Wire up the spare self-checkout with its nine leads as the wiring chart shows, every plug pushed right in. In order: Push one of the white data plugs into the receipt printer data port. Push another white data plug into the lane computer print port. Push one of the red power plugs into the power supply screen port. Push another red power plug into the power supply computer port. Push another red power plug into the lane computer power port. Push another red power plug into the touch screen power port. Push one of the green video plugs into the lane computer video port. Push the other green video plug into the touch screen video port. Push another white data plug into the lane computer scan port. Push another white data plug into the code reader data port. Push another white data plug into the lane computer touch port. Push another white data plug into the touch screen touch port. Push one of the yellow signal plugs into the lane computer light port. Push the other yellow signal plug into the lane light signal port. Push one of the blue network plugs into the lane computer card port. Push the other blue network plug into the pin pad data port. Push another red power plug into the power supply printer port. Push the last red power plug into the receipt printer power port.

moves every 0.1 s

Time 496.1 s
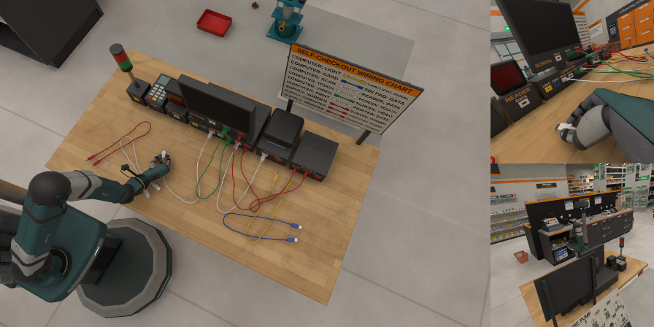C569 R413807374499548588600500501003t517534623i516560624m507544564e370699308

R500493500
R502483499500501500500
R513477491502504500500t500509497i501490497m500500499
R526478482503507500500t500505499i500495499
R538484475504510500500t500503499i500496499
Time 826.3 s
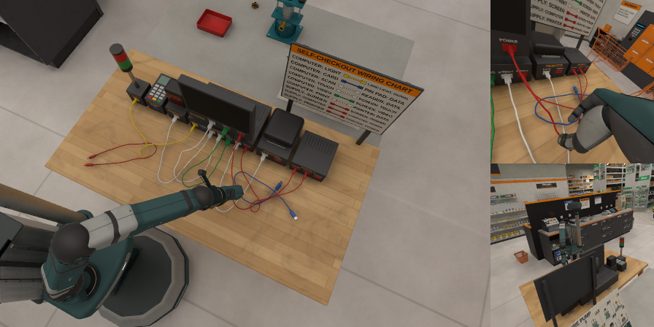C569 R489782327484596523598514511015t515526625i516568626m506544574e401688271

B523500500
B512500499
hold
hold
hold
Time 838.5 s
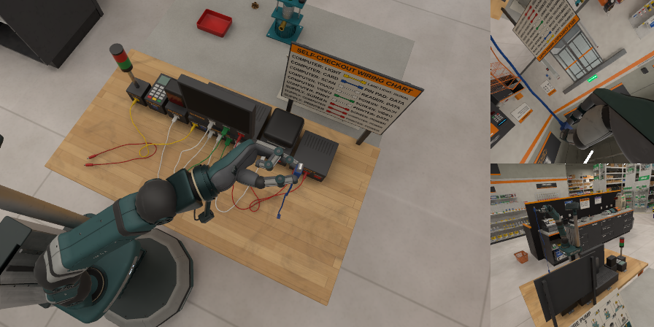C569 R522624295595485471529499596003t515534624i516559626m506545562e397681257

hold
hold
hold
hold
hold
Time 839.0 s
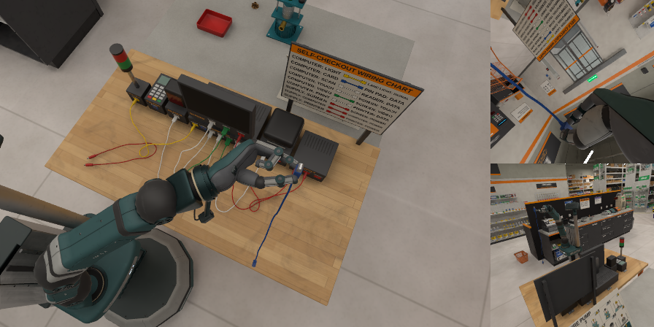C569 R522624295595485471529499596003t515534624i516559626m506545562e397681257

hold
hold
hold
hold
hold
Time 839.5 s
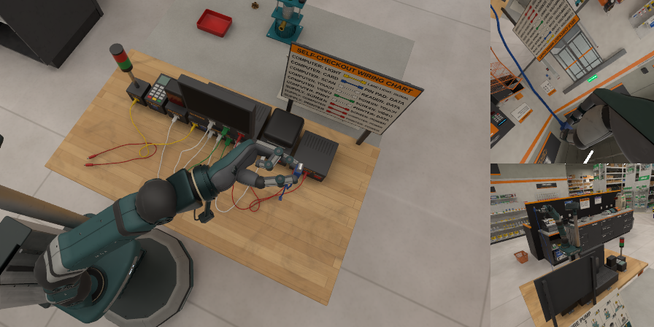C569 R522624295595485471529499596003t515534624i516559626m506545562e397681257

hold
hold
hold
hold
hold
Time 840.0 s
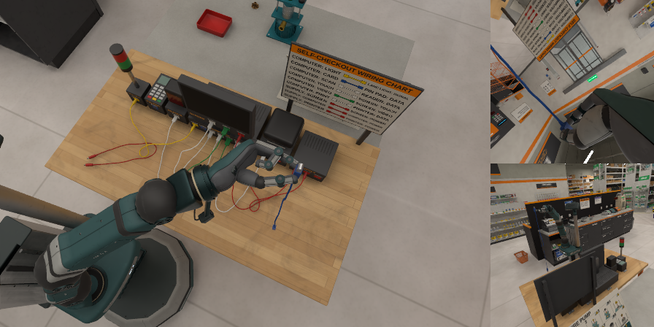C569 R522624295595485471529499596003t515534624i516559626m506545562e397681257

hold
hold
Rt502509497
hold
hold
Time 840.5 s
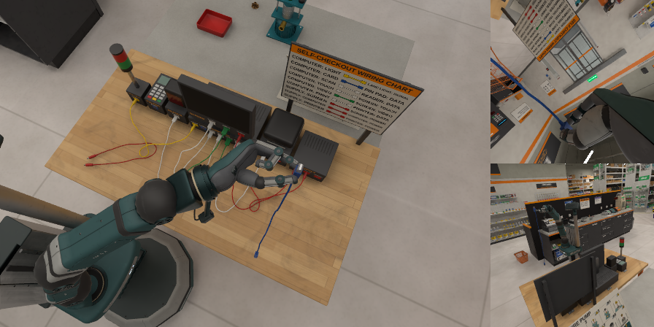C569 R522624295595485471529499596003t516533624i516558626m506545562e397681257

hold
hold
hold
hold
hold
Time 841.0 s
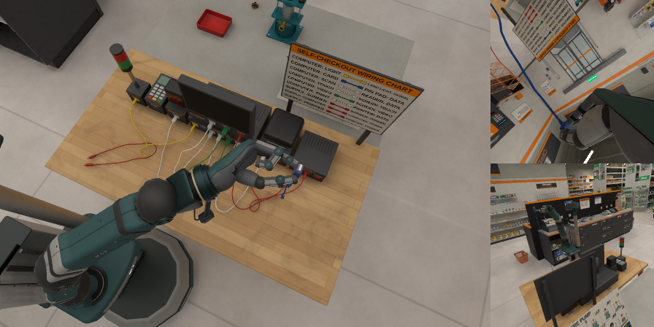C569 R522624295595485471529499596003t516533624i516558626m506545562e397681257

hold
hold
hold
hold
hold
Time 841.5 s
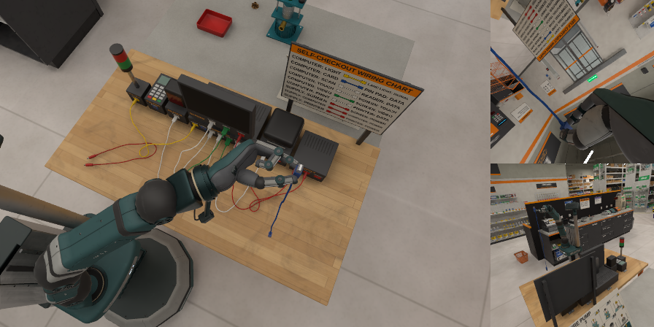C569 R522624295595485471529499596003t516533624i516558626m506545562e397681257

hold
hold
hold
hold
hold
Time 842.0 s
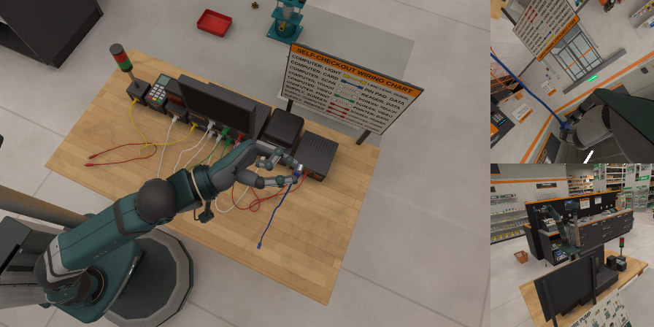C569 R522624295595485471529499596003t516533624i516558626m506545562e397681257

hold
hold
hold
hold
hold
